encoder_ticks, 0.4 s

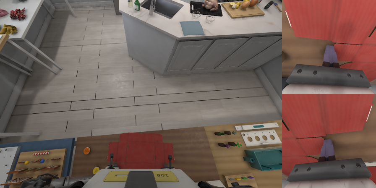R joints -33 40 -61 103 -16 -54 74, -64 -197 13, 1 4 -100, 6 -100 -4, 0. L joints -16 44 -84 104 -14 -57 88, -57 204 12, 0 -4 -100, -8 -100 4, 0. Torso joints 599. Base. Head 0 69. Camera 216 0 923, 36 0 -93, 0 -100 0
1670,2499,1349,3225,1869,1439,2886,0,1861,2553,1097,3229,1885,1402,3049,0,599,0,0,2048,2049,2829

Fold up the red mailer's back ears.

1626,2491,1370,3210,1720,1498,2993,0,1808,2549,1122,3214,1729,1428,3146,0,600,0,0,2048,2050,2829
